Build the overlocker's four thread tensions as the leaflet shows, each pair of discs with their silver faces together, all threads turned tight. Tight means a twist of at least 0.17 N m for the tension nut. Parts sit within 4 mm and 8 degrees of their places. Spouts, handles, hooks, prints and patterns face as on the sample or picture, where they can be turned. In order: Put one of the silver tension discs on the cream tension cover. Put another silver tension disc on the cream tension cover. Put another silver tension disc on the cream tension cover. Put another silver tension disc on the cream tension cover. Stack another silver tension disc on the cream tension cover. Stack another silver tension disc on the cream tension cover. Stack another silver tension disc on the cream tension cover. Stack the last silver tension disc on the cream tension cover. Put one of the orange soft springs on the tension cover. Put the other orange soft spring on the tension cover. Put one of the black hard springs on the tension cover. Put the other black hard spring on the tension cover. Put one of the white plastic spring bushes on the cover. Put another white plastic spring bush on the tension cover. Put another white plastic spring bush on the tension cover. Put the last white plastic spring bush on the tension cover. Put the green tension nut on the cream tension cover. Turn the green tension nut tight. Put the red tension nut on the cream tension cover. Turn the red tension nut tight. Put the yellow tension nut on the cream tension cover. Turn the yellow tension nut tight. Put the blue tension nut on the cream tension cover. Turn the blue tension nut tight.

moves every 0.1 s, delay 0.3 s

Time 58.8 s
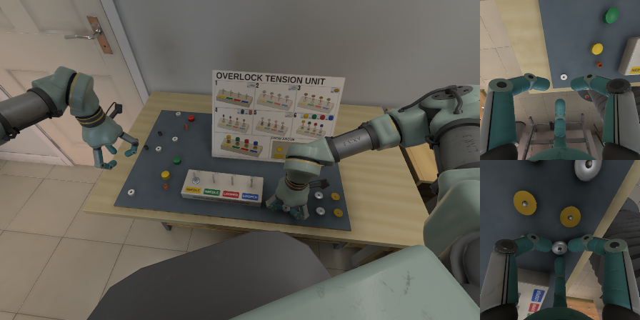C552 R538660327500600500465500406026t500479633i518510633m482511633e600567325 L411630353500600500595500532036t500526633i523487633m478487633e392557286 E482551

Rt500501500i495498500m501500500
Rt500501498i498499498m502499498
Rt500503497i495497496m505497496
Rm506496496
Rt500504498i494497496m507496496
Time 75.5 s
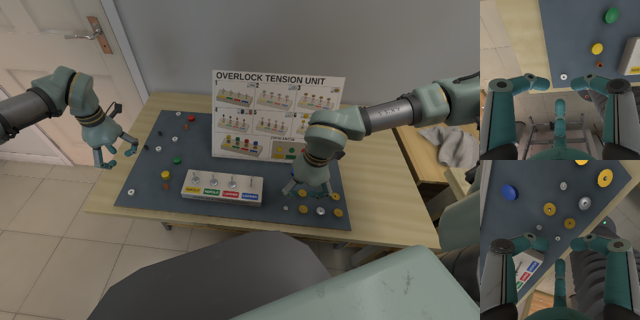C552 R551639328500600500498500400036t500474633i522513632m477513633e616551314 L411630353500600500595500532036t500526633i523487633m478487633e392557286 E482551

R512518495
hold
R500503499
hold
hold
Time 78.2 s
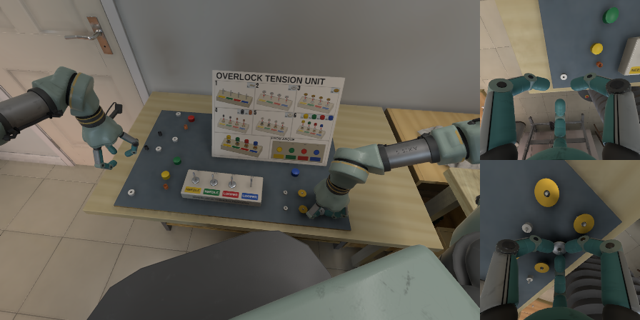C552 R564660324500600500502500400020t500481632i515509632m485508633e620561309 L411630353500600500595500532036t500526633i523487633m478487633e392557286 E482551

R495474500500501500500
R489464502500502500500e499486503
R476458507500503500500e489484514
R464458511500504499500
R451466516500504499500
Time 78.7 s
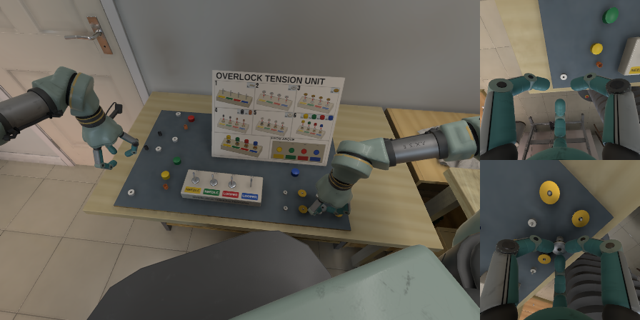C552 R564653324500600500501500400020t500481632i515508632m485508633e622559307 L411630353500600500595500532036t500526633i523487633m477487633e392557286 E482551

R444476517500504500500
R440487519500504500500
R439493519500505500500e443500541
R438497519500505500500e439501538
R438499519500504500500
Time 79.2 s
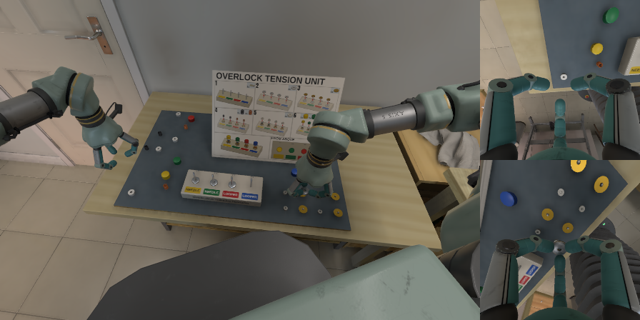C552 R546639331500600500495500400020t500481632i515508632m485508633e612553318 L411630353500600500595500532036t500526633i523487633m478487633e392557286 E482551

R442501518500504501500
R449503515501503501500
R462504511501503501500
R476505507
R489504503500501500500
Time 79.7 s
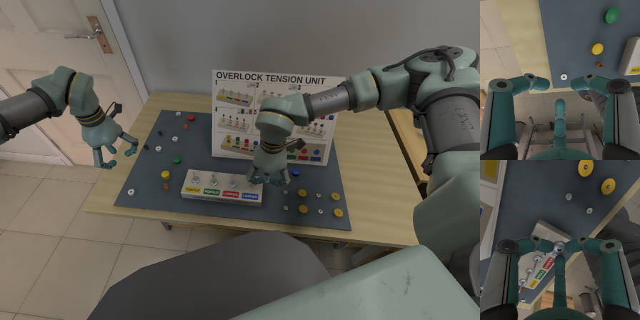C552 R517638340500600500488500401019t500481632i515508632m485508633e583554335 L411630353500600500595500532036t500526633i523487633m478487633e392557286 E482551

hold
hold
hold
hold
hold
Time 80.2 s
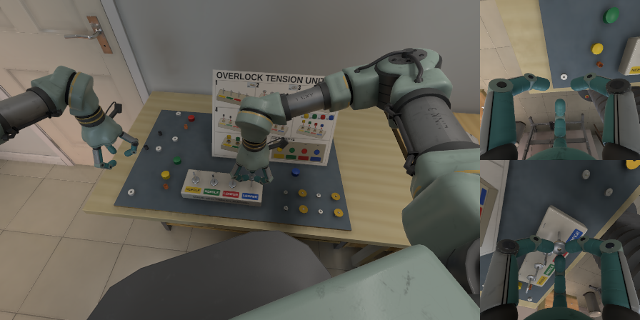C552 R511640342500600500487500401019t500481632i515508632m485508633e576556337 L411630353500600500595500532036t500526633i523487633m477487633e392557286 E482551

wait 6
R501500499
R501501500
R501502500
R501503499
R500504498i492497495m509496494
R500505498
R500506499
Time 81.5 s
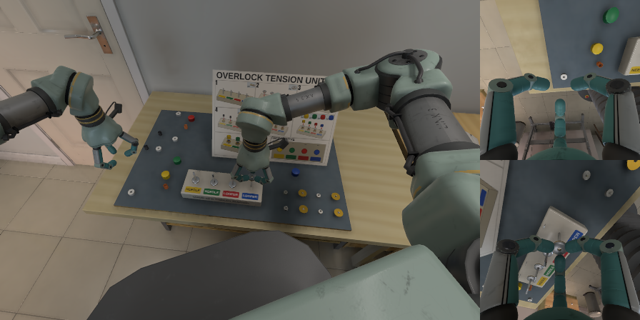C552 R511641343500600500486500401019t500481632i515508632m485508633e577557337 L411630353500600500595500532036t500526633i523487633m478487633e392557286 E482551

R500507499
R500512499
R500517499
R500521499
R500521499t500503499i494497497m507497496
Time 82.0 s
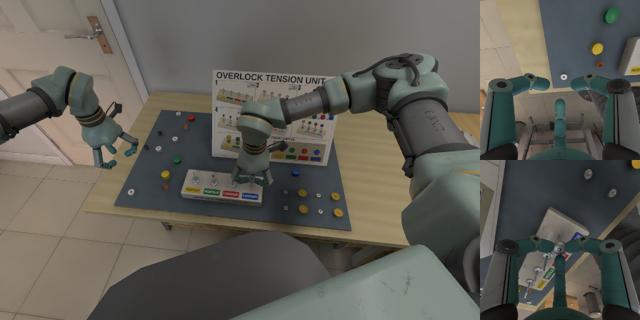C552 R511644342500600500487500401020t500481632i515509632m485508633e576559337 L411630353500600500595500532036t500526633i523487633m478487633e392557286 E482551

R500516499t500501500i498499499m502499499
R501510499t500499500i501500500m499500500
Rt500498500i502501500m498501500
Rt500496500i503502500m497502500
Rt500492501i507504500m493504500
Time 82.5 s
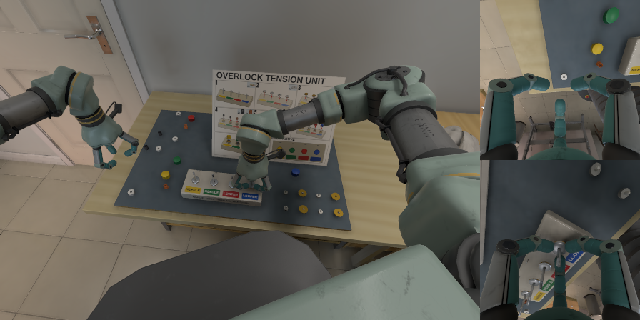C552 R511653343500600500487500401020t500481633i515508633m485508633e575565336 L411630353500600500595500532036t500526633i523487633m478487633e392557286 E482551

R500499499t500491501i506504500m494504500
Rt500492500
Rt500494500
R500499500
R500494499
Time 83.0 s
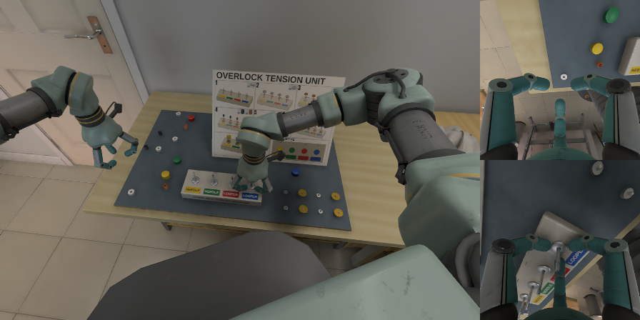C552 R511653343500600500486500401032t500475633i521512632m480512633e575565337 L411630353500600500595500532036t500526633i523487633m478487633e392557286 E482551

R500487499
R500476499t500501501
R502468499t500504500
R510465498
R521468497
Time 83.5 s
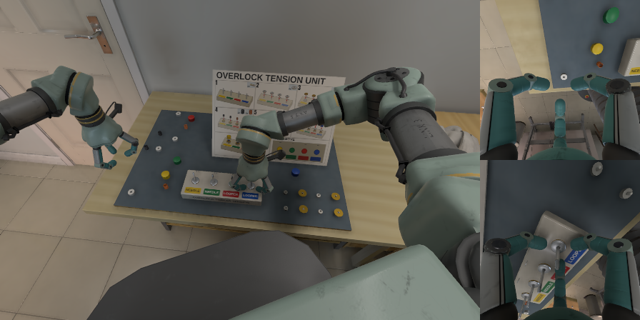C552 R511652343500600500486500401039t500470632i523513633m478513633e575564337 L411630353500600500595500532036t500526633i523487633m477487633e392557286 E482551

R538477496t500501500
R551485496e545486483
R560493495e552490477
R561498494e550493474
R561505494
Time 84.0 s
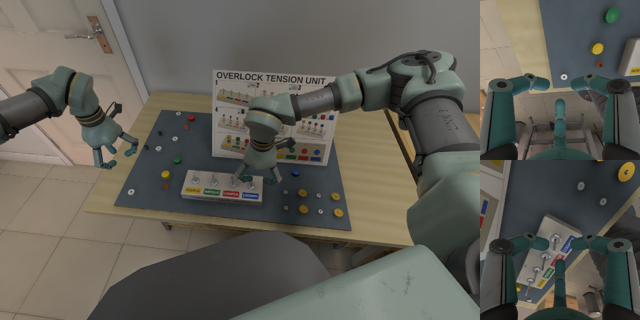C552 R520638342500600500487500401036t500474632i523513633m478513633e588554333 L412630353500600500595500532036t500526633i523487633m478487633e392557286 E482551

R557512495
R547522496
R534528496
R520526497
R509519498
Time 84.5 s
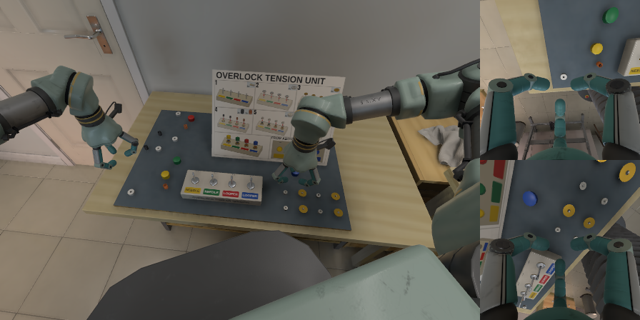C552 R546640340500600500487500401036t500474633i523513633m478513633e609554320 L411630353500600500595500532036t500526633i523487633m478487633e392557286 E482551

R502509499
hold
hold
hold
hold
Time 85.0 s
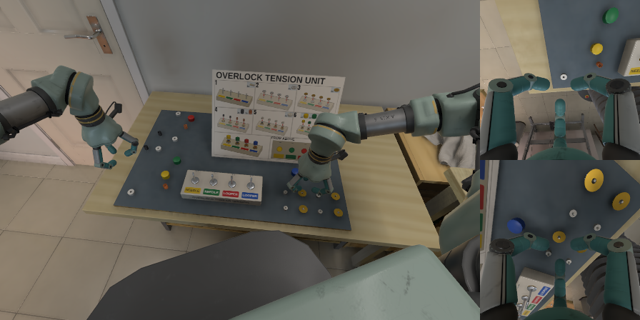C552 R553649340500600500487500401036t500474633i523513633m478513633e611557318 L411630353500600500595500532036t500526633i523487633m478487633e392557286 E482551

hold
R498499499
hold
hold
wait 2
R500503498
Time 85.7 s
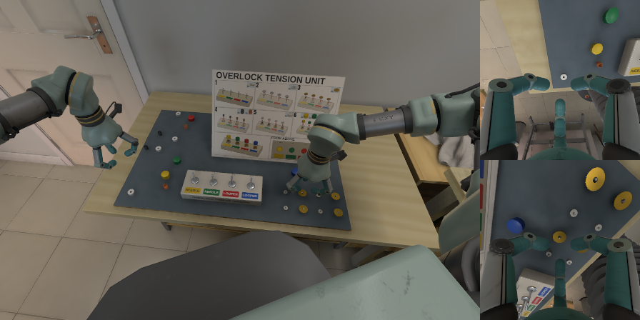C552 R553650340500600500487500401036t500474633i523513633m478513633e611558318 L411630353500600500595500532036t500526633i523487633m478487633e392557286 E482551

R500510498
R499519498
R499524499t500504500i496498500m504498500
R499521499t500505500m504497500
R500514499i496497500m504497500
R500506499t500503500i496497500m504497500e494502504
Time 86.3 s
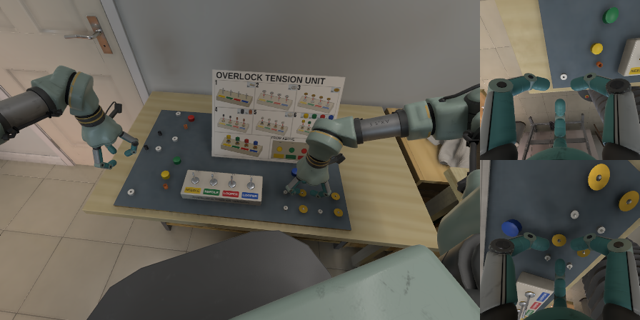C552 R553656340500600500487500401035t500475633i522513633m478513633e610561319 L411630353500600500595500532036t500526633i523487633m478487633e392557286 E482551

Rt500503500i496497500m505498500
Rt500503500i495498500m505498500
Rt500504500i495498500m505498500
Rt500504500i495498500m505497500
Rt500500499i498499498m502498498
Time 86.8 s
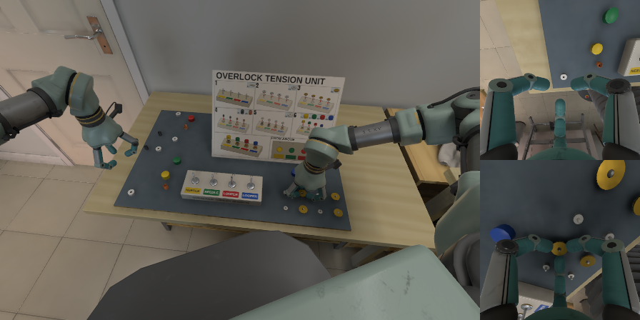C552 R553660340500600500487500401022t500480633i516509633m484509633e608563320 L411630353500600500595500532036t500526633i523487633m478487633e392557286 E482551

Rt500502497i495497495m505497495
Rt500505495i492495493m508496493
hold
Rt500505497i492495495m508496495
hold
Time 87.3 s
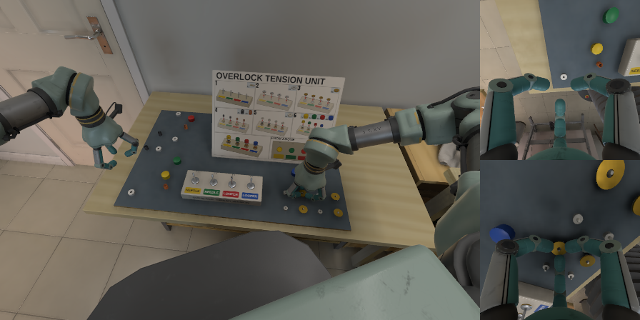C552 R553660340500600500487500401019t500481632i515509633m486508633e608563320 L411630353500600500595500532036t500526633i523487633m478487633e392557286 E482551

hold
R500495499
R500491499
R499486499
R498481499
R492470500
R484460501
